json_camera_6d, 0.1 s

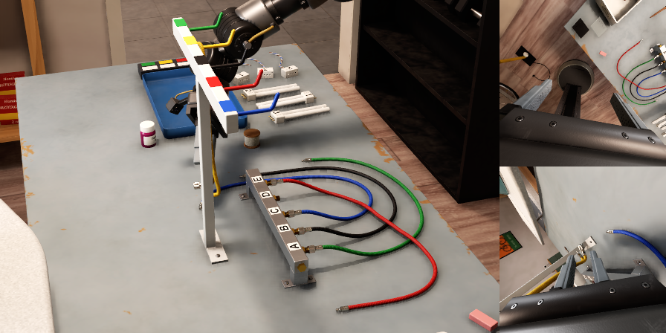R -86 -9 1547, -7 92 -39, 29 39 87, 28. L 484 -94 1076, 1 85 52, -78 -32 55, 110. Camera 892, -1 -85 -52
{"right": {"position": [-0.086, -0.009, 1.547], "rotation": [-0.955, 0.045, 0.293, 0.287, 0.390, 0.875], "gripper": 0.028}, "left": {"position": [0.484, -0.094, 1.076], "rotation": [-0.631, 0.410, -0.658, -0.775, -0.319, 0.545], "gripper": 0.110}}

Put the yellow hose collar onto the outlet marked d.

{"right": {"position": [-0.087, 0.002, 1.541], "rotation": [-0.955, 0.045, 0.293, 0.287, 0.390, 0.875], "gripper": 0.028}, "left": {"position": [0.484, -0.094, 1.076], "rotation": [-0.631, 0.410, -0.658, -0.775, -0.319, 0.545], "gripper": 0.110}}
